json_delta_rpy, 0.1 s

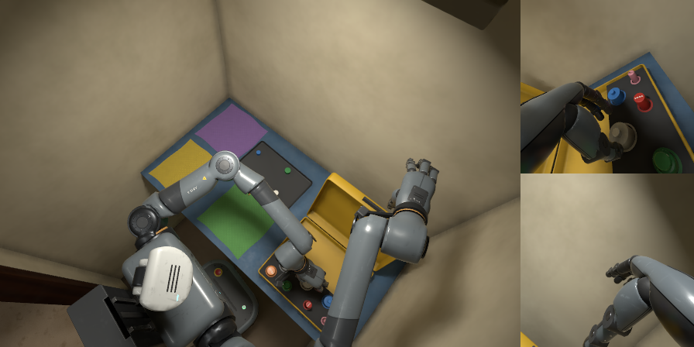R 648 -205 565, 44 16 -88, 83 29 47, 96, tips 17 -13 122, 29 106 123, 6 107 125, -18 107 121. L 398 -232 88, 1 0 -100, -43 90 -1, 50, tips 17 -13 124, 27 -80 125, 6 -80 125, -13 -40 67. Camera 189 -209 1261, 27 33 -91, 77 -63 0

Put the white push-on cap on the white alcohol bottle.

{"left": {"position": {"x": -0.3, "y": 0.2, "z": 1.9}}}
